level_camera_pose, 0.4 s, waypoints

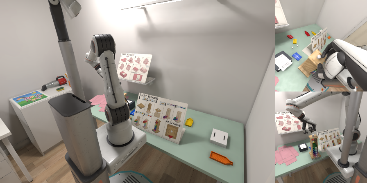R -225 427 1006, 4 100 8, 92 -1 -39, 15, tips 24 41 155, 25 93 157, 9 61 105, -14 57 94, -31 55 84. Base. Camera 1561, -2 42 91, 100 5 0
R444607501504600508592499461015t500500500i500500500m500500500r500500500l500500500 B500500500

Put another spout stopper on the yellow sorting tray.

R455612523502600507598499482014i500499500l501500500
